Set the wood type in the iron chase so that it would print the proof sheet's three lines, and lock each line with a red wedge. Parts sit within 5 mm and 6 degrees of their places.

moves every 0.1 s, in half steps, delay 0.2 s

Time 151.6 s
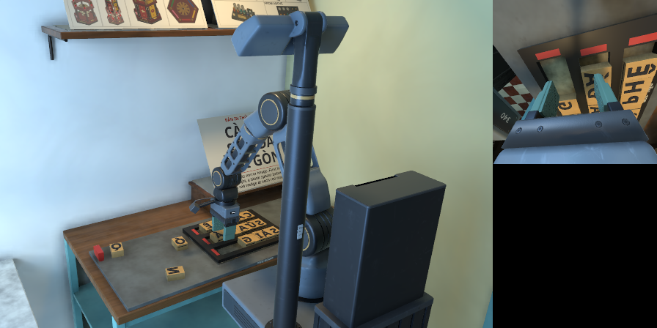C521 R485684569496600497448501585060e525570530

R378498483500508500500
R378502483500506500500
R378502483502506499500
R376504482502508499500
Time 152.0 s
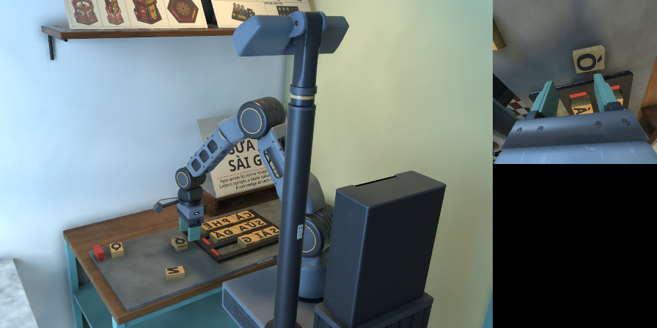C521 R455683565498600498453501588060e508579530

R376506482502508499500
R379506485500508500500
R384506485500508500500
R397508486502506499500
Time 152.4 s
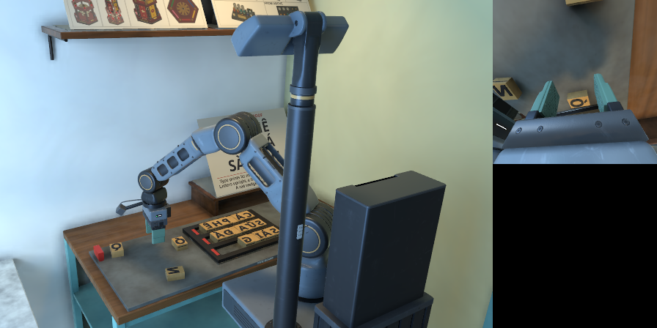C521 R429684560499600500458500591060e493592530

R416510489502504499500
R448508493
R476506499
R494502500
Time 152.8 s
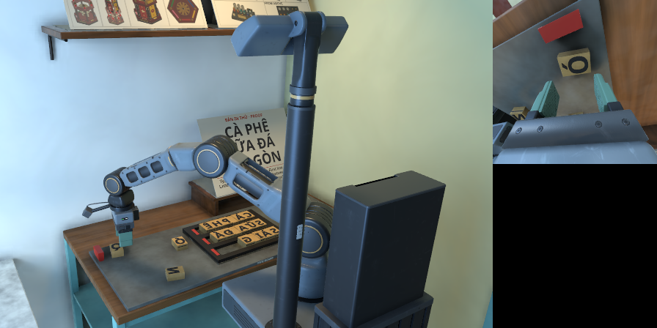C521 R409686557501600500462500592060e482607529

hold
hold
R500500500
R500500500500502500500
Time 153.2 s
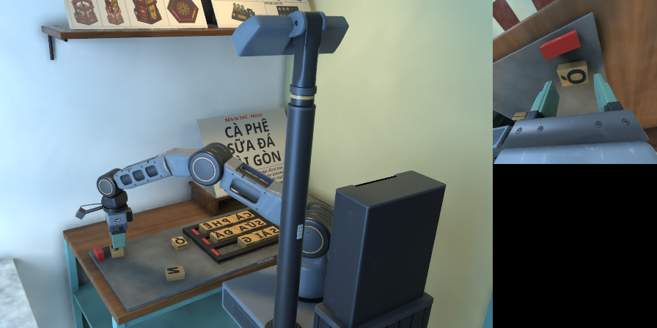C521 R407686557500600500462500592060e482608529

hold
hold
R499510498
R498522496
R499526498
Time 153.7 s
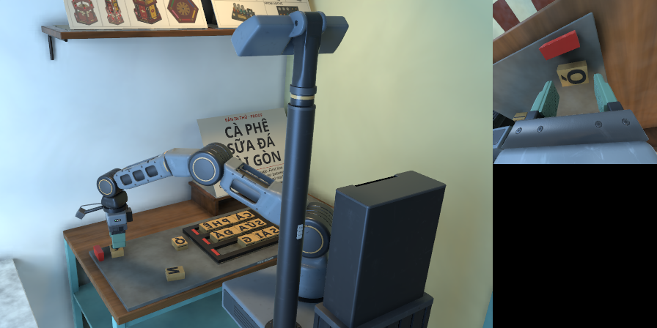C521 R407686557500600500463500593060e482608529

R500524500
R500518500
R500512500500500500480
hold
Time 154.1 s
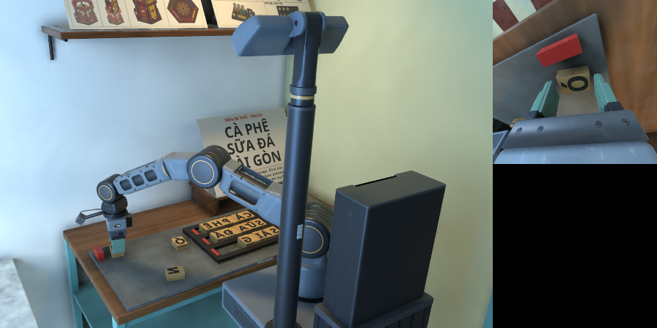C521 R407692557500600500463500593060e480611529

hold
hold
hold
R500500500
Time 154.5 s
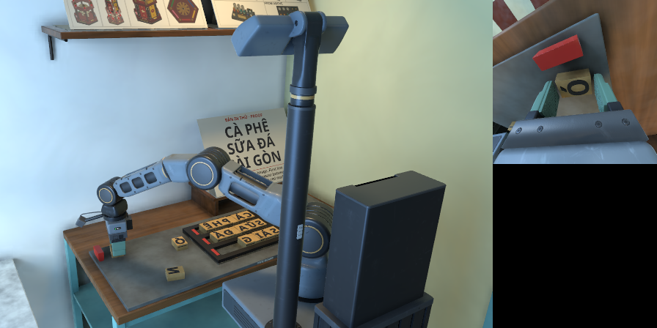C521 R407693557500600500463500593052e480611529

R500498500
R500484500
R500468500
R503456501500502500500
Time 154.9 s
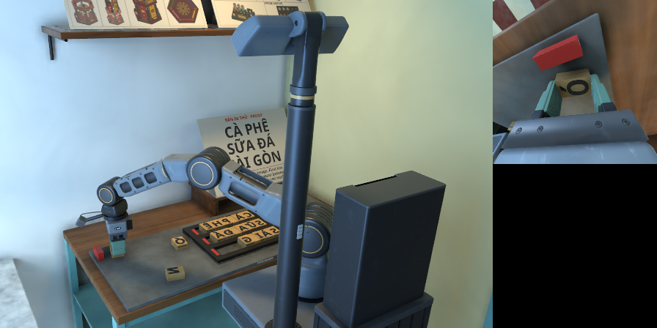C521 R407693557500600500463500593049e480611529

R509454501500508500500
R528462504501526502500
R554478504501548502500
R581488508501572502500
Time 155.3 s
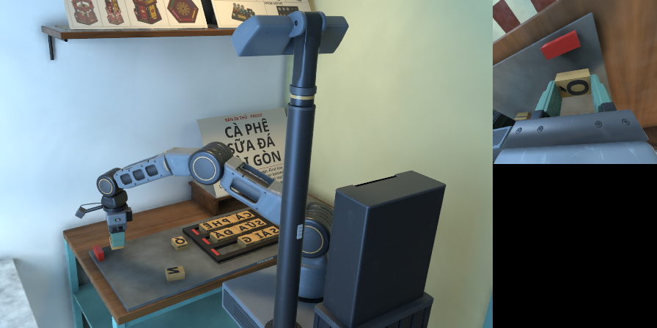C521 R407684557500600500465500594049e482606529

R601492510501592502500
R612492510501600502500
R612494510499602503500
R615496511499604503500
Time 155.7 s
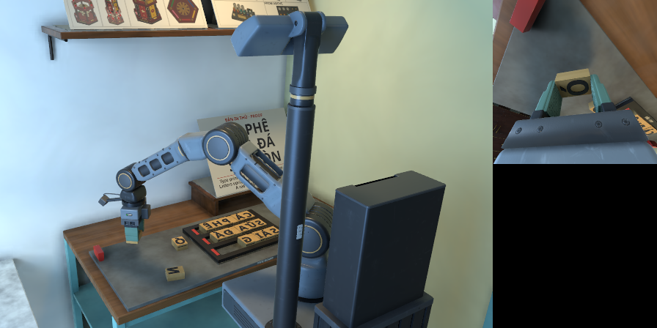C521 R427681559498600502525499597049e497587528

R613498512499604503500
R615500511500604504500
R615500511500606504500
R615502511500606504500
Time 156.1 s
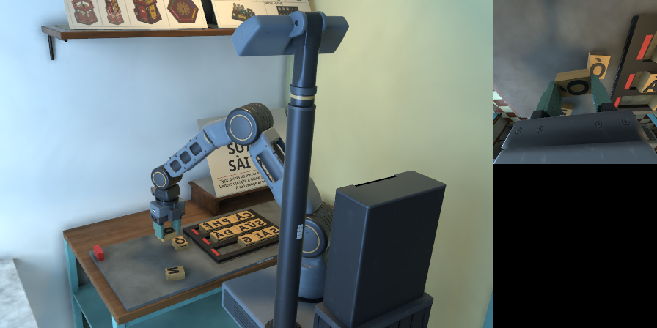C521 R448680561498600502581501559049e508578527

R615504511499606503500
R612504510500602504500
R610506511498602505500
R599508509498592505500
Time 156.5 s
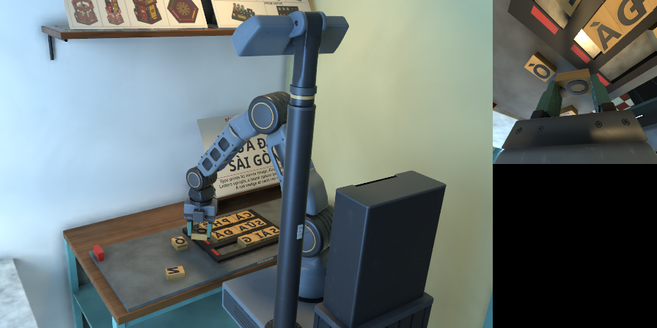C521 R473681564497600504599504484049e522570525

R582512510500576504500
R552518507501548502500
R523522504500524500500
R507522501
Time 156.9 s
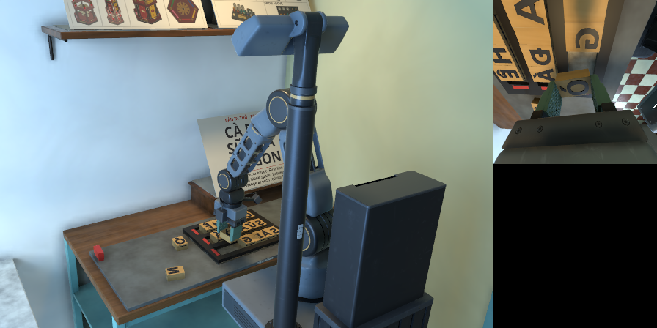C521 R496683566495600506562507422049e532566523

R503516501
R501508502
hold
hold
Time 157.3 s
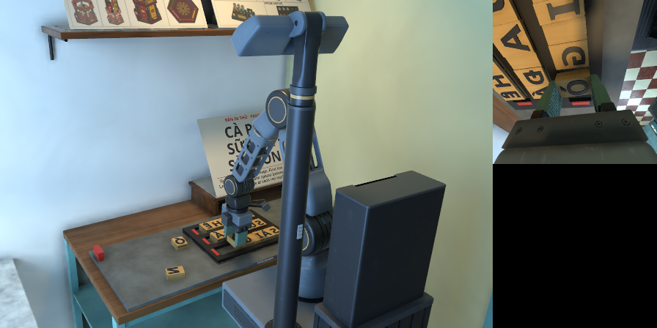C521 R498687566496600506557507418049e531568526

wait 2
R500502500
R500506500500502500500
R502508499
R502506499
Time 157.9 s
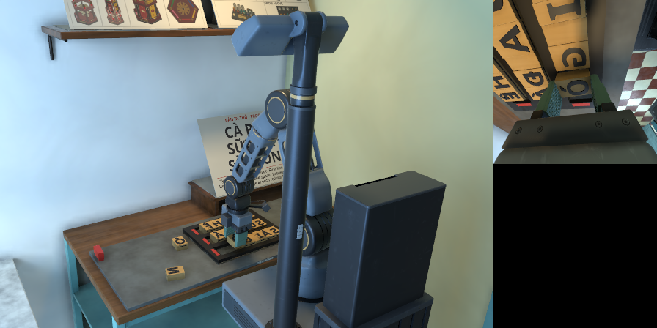C521 R498688567496600506557507418049e530568526

R502506499497502499500
R503508501495502498500
R502510504494500496500
R503510503494498496500
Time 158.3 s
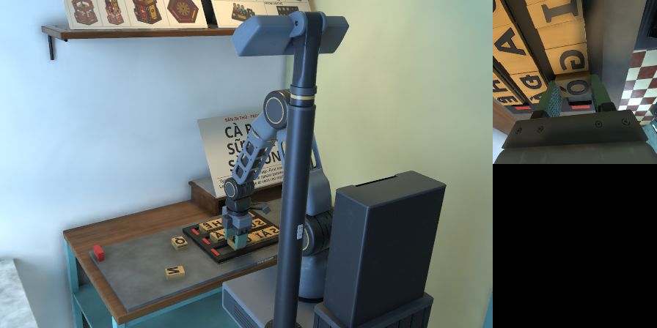C521 R498689566497600505556506417049e529568527

R503508503494500496500
R503506503497500497500
hold
hold
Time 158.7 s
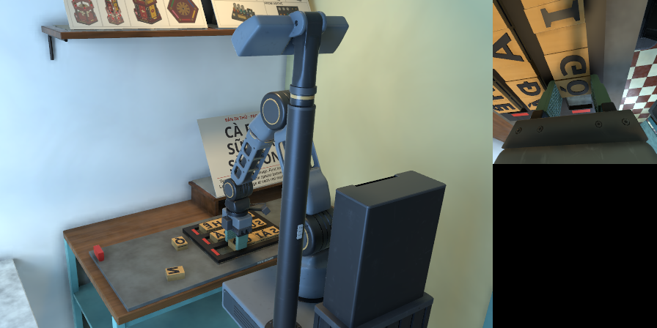C521 R499691567500600500556500417049e528570531

R503502501500500500511
hold
hold
R500500500
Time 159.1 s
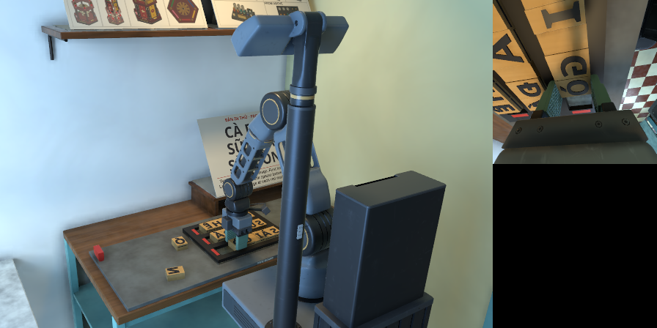C521 R499691567500600500556500417054e528570531

R500496500
R500486500
R499476498
R494472496500496500500
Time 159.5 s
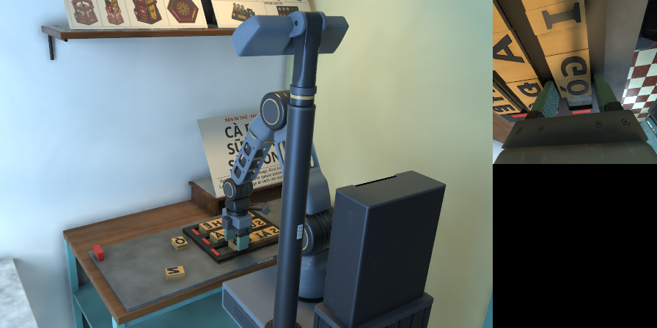C521 R499691567500600500556500417060e528570531

R485474489500488500500
R464484471500470500500
R445492451500452500500
R426494435500438500500
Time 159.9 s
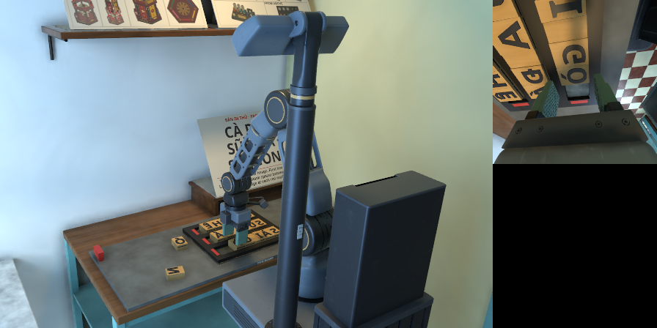C521 R495685564500600500565500424060e529568525

R417496428500430500500
R412498423500426500500
R413500425498426501500
R413502425498426501500
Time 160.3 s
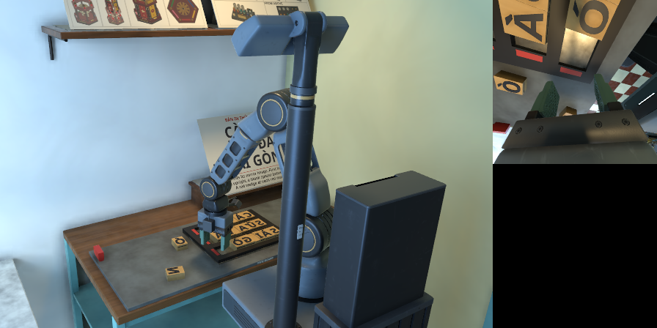C521 R478684549500600501594500465060e523568520

R417506428498428501500
R425508433500436500500
R439508447500450500500
R460506467498468501500
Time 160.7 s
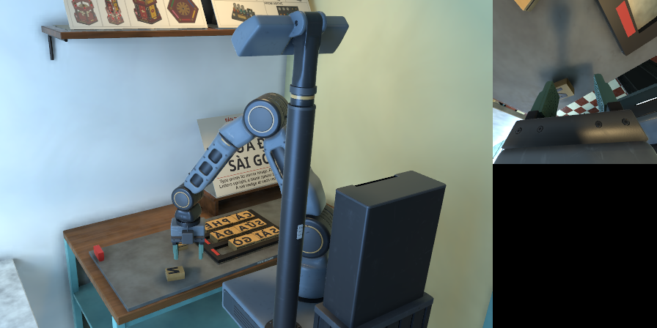C521 R461685533500600501599499517060e514571515

R481504484498484501500
hold
hold
hold
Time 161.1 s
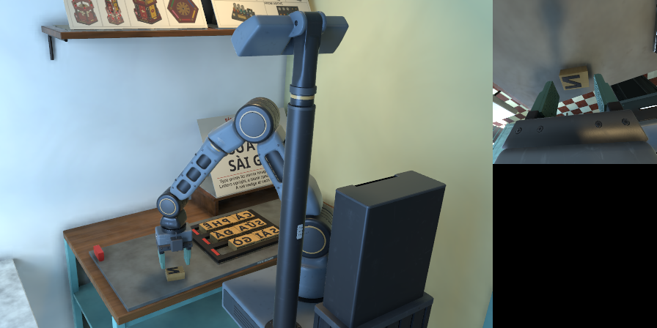C521 R455686528500600500595500532060e510573514

hold
hold
R500512500
R499524498
R499528498
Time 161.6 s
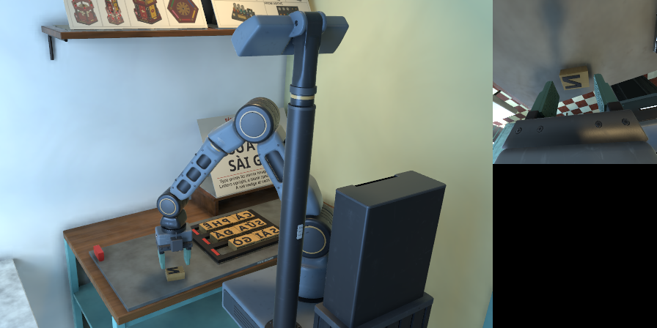C521 R455687529500600500595500532060e510573514

R500526500
R501518502
R500512500500500500480
hold
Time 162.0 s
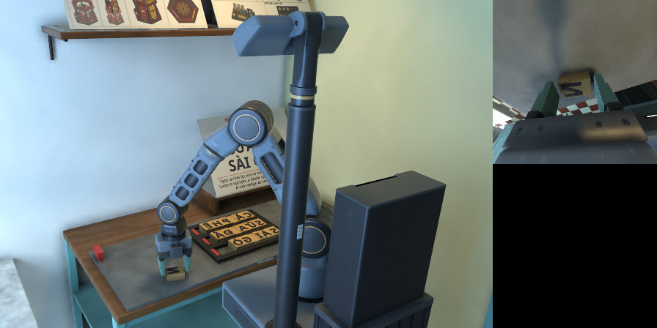C521 R455692528500600500595500532060e507575515

hold
hold
hold
hold
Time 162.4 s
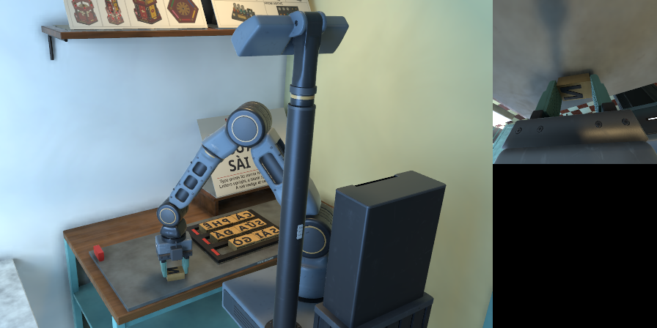C521 R455693528500600500595500532050e506576515

R501498502
R501484502
R500470500
R502456499
R503452503500496500500
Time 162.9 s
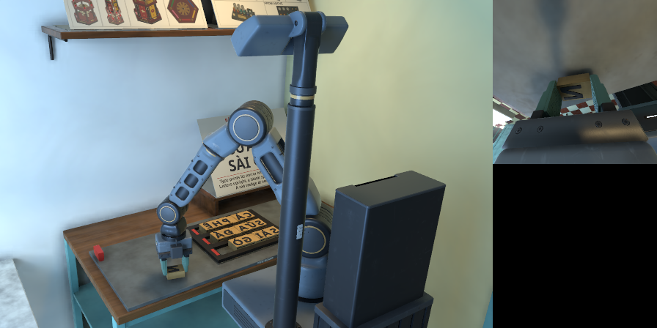C521 R455690528500600500595500532049e508574515

R514464514500478500500
R528480527500458500500
R543490541503436501500
R553494550504420500500
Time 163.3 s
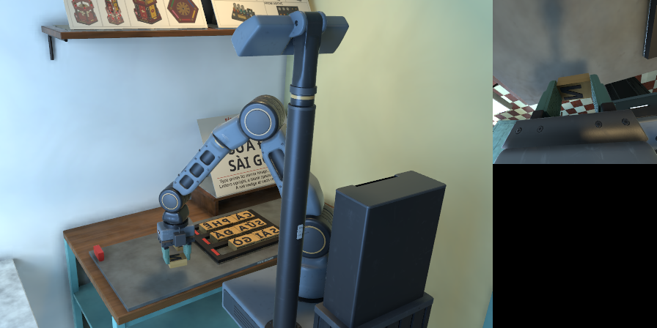C521 R459682531500600500588500547049e515570514

R559496554504412500500
R561496555504410498500
R562498557506408498500
R561500555506406498500
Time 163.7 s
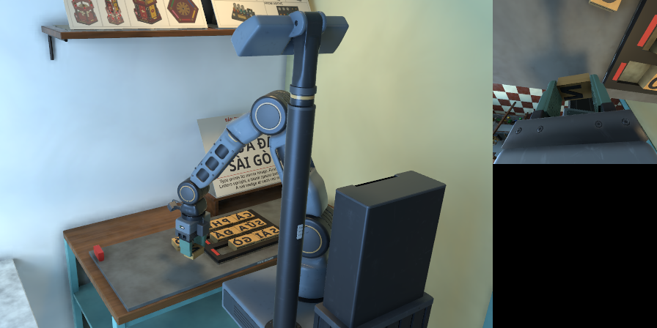C521 R471681543498600502543499590049e523568517

R560502556506408498500
R560506556507410497500
R553508550507420497500
R545512540505432496500
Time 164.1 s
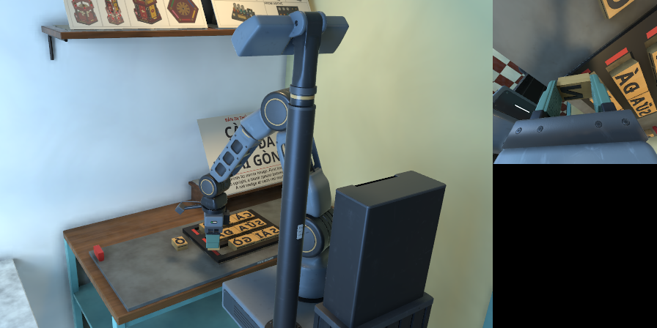C521 R484681555496600504476495597049e528566519

R528518525503456497500
R513522512502478499500
R504520505
R501516502
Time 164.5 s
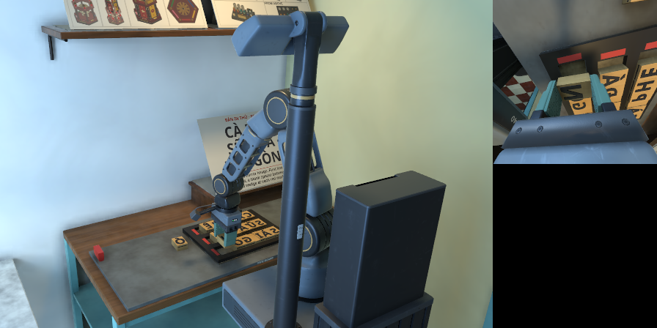C521 R490685561496600506443493582049e529567523

hold
R500502500
hold
hold
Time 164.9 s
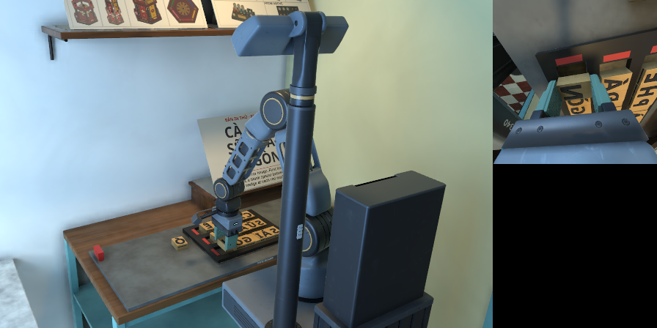C521 R491687561496600506443493582049e527568524

hold
R502502499
R503506501
R504508500
R504508498
R504506498499500498500
R503508501496500495500
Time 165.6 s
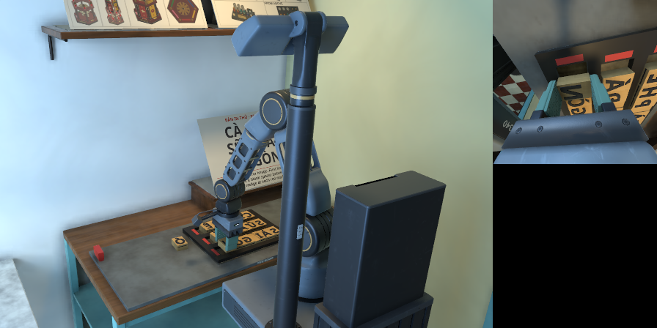C521 R491689561496600506443493582049e527568525

R503510501493500494500
R503510503494500496500
R505510502494500496500
R505508502
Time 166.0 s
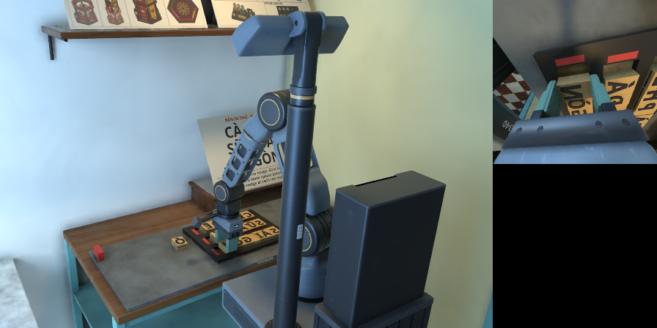C521 R492690562499600503443497582049e525570528

R503504503497500499500
R503502501
hold
hold
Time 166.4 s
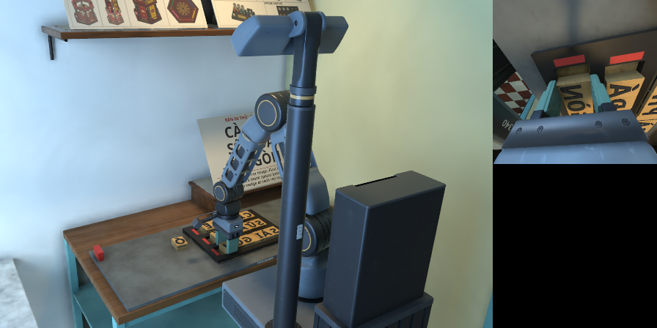C521 R492691562499600500444500583049e524570529

R500500500500500500500
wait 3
R501500502500500500511
hold
hold
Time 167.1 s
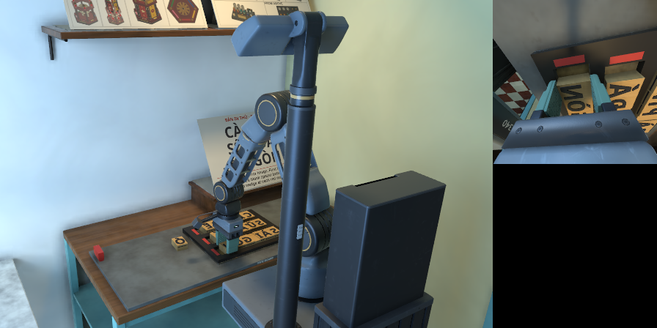C521 R492691562499600500444500583049e524570529

hold
hold
hold
R500496500
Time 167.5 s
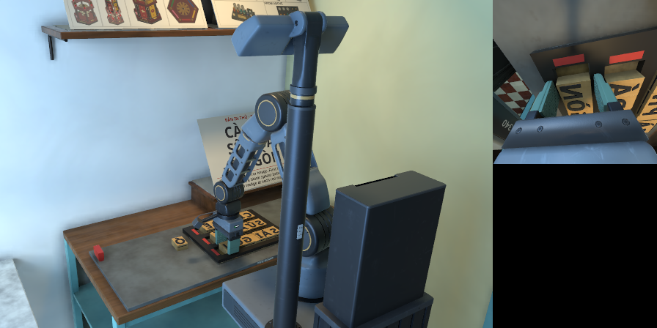C521 R492691562499600500444500583060e524570529

R502486499501500497500
R504476500
R507472506500502500500
R518474517500508500500
R537484537500518500500
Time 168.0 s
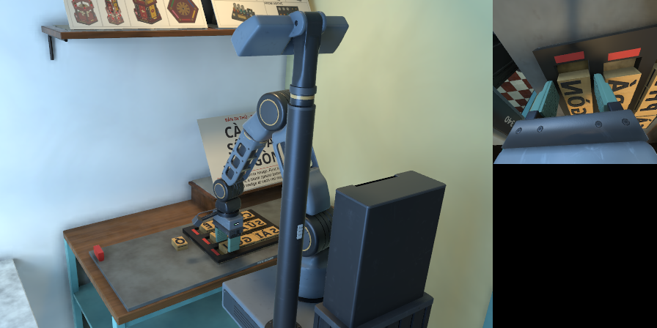C521 R493688562500600500444500583060e527569526

R558492556500528500500
R573494574500536500500
R584494584500540500500
R589494587500542500500
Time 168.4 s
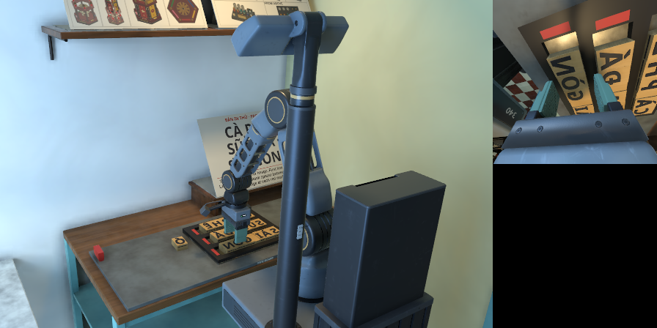C521 R500685570500600500455500589060e531568528

R590494588502544499500
R587496585501542497500
R588498589501542497500
R588500589500544500500
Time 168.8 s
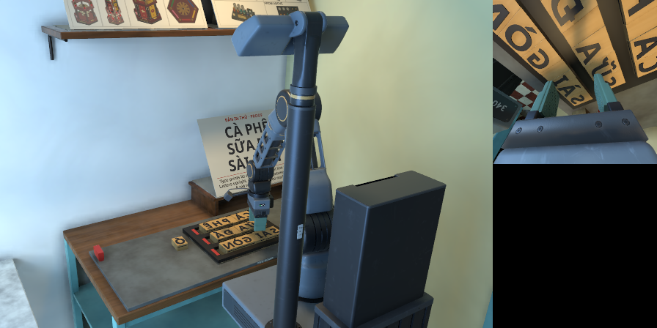C521 R518683588499600500484500599060e537570535

R590500588500544500500
R589502587501542497500
R588504587501542497500
R588504589502544499500
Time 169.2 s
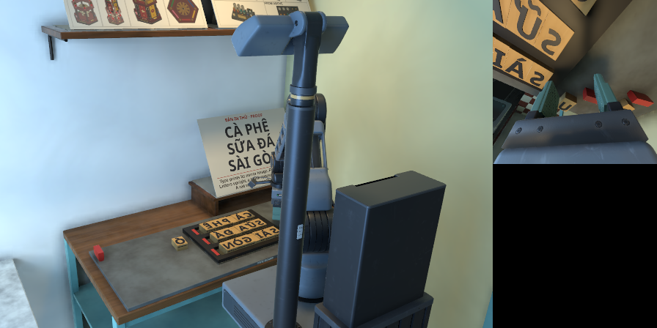C521 R540683610499600500520501598060e546577549

R588506587502542499500
R579506578502538499500
R565506564502532499500
R542504543500522500500
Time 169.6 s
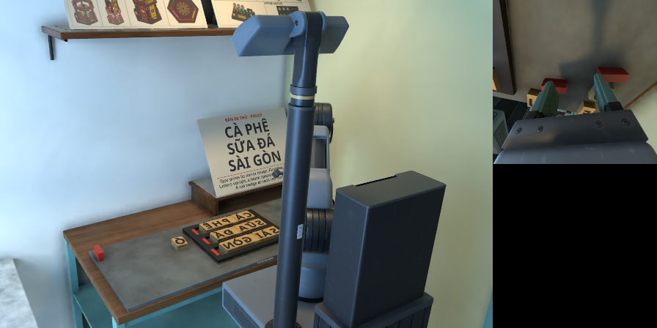C521 R559684628500600500549500587060e554587560

R520502522500510500500
R507500508502504499500
hold
hold
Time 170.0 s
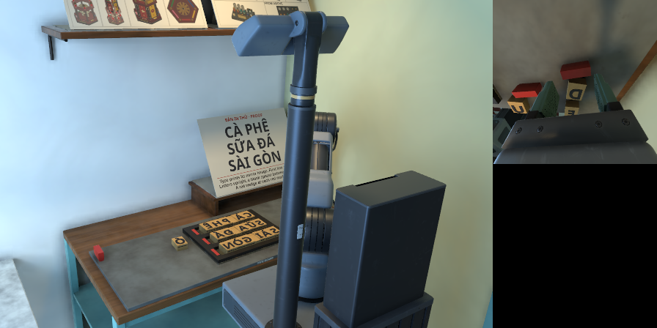C521 R566684636499600500560501580060e557591564

R498500501
hold
hold
R499512503
R500522504500498500500
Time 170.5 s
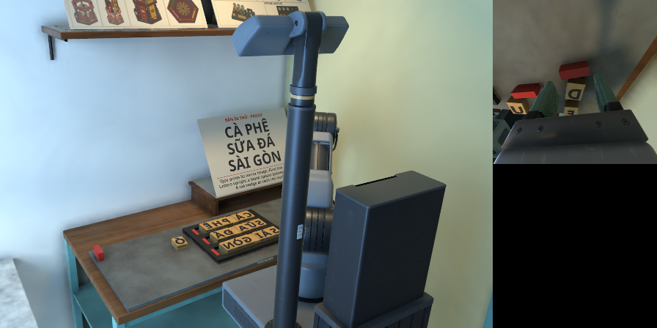C521 R566684636500600500561500580060e557591564

R499528503
R500524500
R500518500
R500510500500500500480
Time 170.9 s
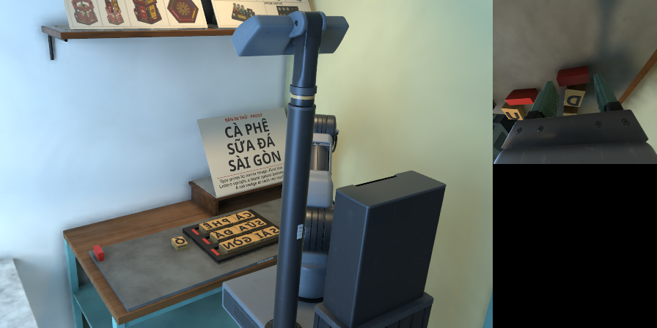C521 R566690637500600500560500580060e557594566

R500506500
R500502500
hold
hold
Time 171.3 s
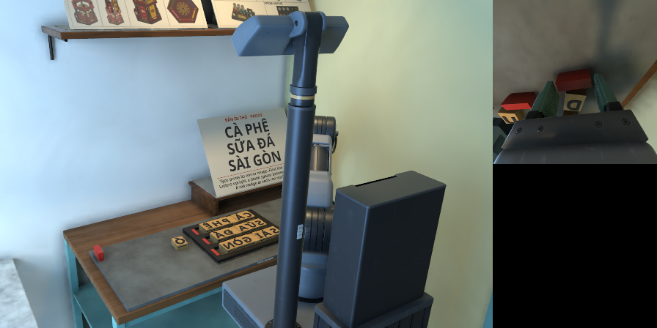C521 R566691637500600500560500580056e557595567

hold
R500498500
R500484500
R500468500
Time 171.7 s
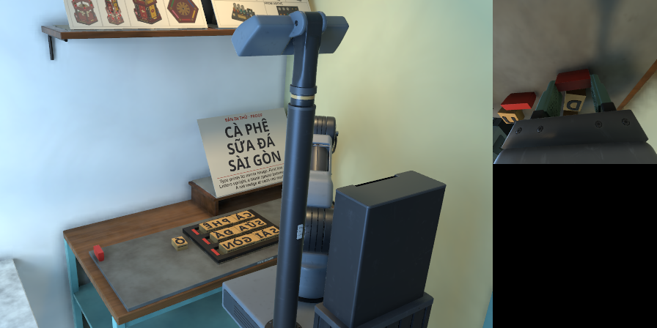C521 R566691637500600500560500580049e557595567

R497456499
R492452497500504500500
R473464487500516500500
R449480476500528500500
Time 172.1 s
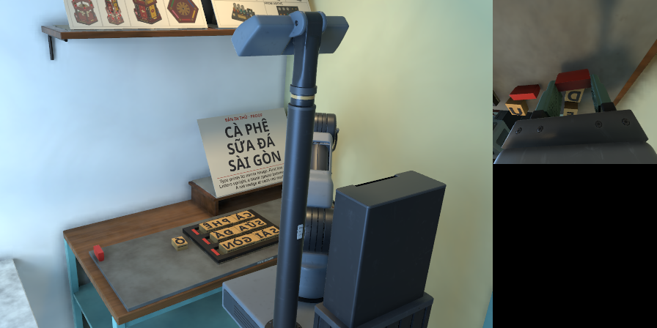C521 R566682637500600500561500579049e556590563

R419490462501542502500
R400492452501552502500
R392494447501556502500
R389496446502558504500
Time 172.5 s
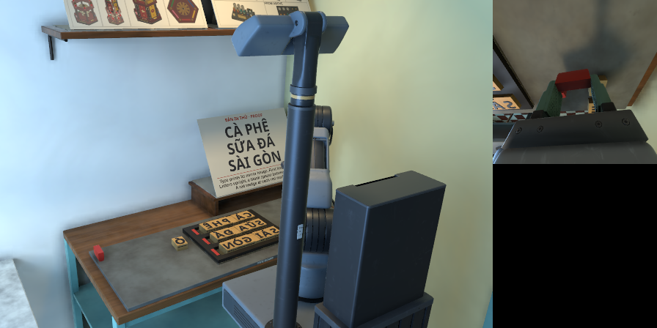C521 R550679629499600501581500558049e549583557

R387496447502560504500
R390496448502560504500
R387498447502560504500
R389500446500558504500
